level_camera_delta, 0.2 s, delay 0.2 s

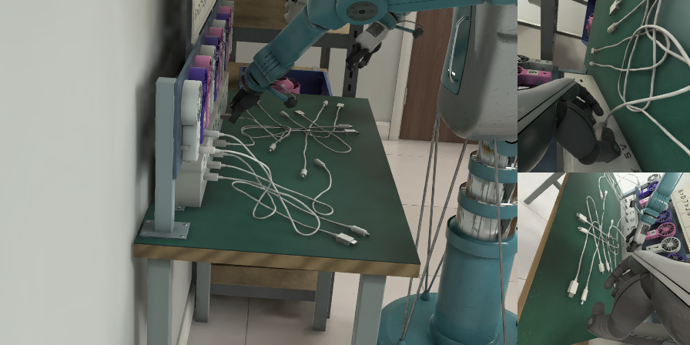R 285 504 1935, -33 92 23, -57 0 -82, 15, tips 18 26 106, 17 68 108, 7 43 74. L -31 566 1655, -54 84 3, -4 1 -100, 14, tips 17 -28 106, 17 -70 109, 6 -43 74. Base. Camera 605, 2 39 92, 100 -6 0

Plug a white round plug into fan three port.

R500500500500500500501t500500500i500500500m500500500 L515490497500499500502t500503501i500501499m500500500 B500500500
